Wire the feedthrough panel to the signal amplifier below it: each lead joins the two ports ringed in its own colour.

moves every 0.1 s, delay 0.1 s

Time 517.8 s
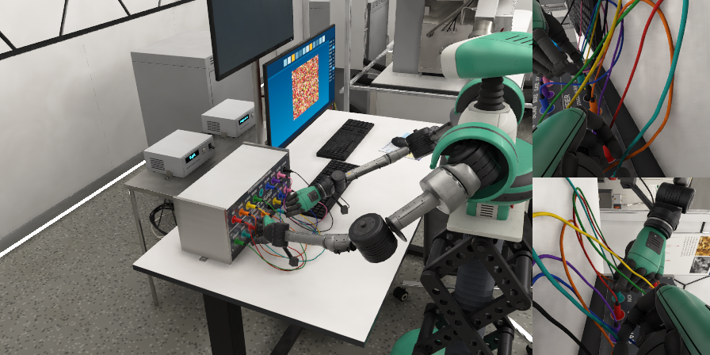C529 R504740619418556515463470412000t517539607i519552608m507545565r490543558l478541553e628694656 L476743593425554537453495412006t518468607i518438607m506456571r490459564l478460556e555682501

R528492485498501501500 L523497488501500499500m500500502r500501501l500500502
R532489482498501501500 L530496485502500498500t500498500
R533484482499501501500i501495497 L538494481503501497500i500502500
R530479482t501506497i501494497r500500499l501500499 L542490479504501497500l501500501
R522471485501501500500t501507496i501493496m500500499 L543485477505502497500
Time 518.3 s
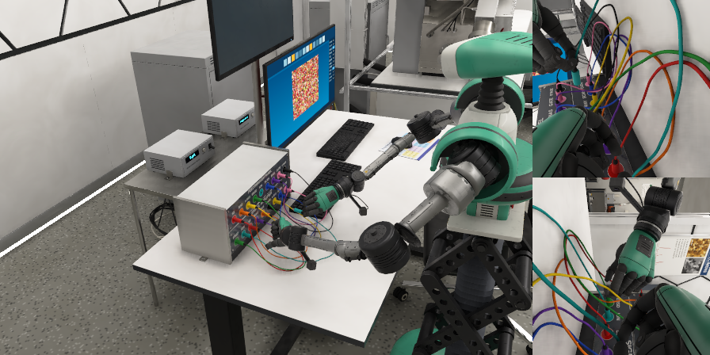C529 R520735610418555516462467414000t517539607i519552608m507545565r490543558l478541553e632684669 L491741585427555539453500412009t518470607i518436608m506457574r490460566l478460558e559679487

R513464488502502500500t501508496r500500498 L540479477506502496500l500501501
R501460493503502499500t501509495i501492495m500500498e483459510 L534472479506502495500l500501501
R489462499504501498500r500501499l500501499 L524463483506502495500
R476471505506501498500 L508455489507502495500
R467484510507501497500t499507496i496495497 L491454496507502495500
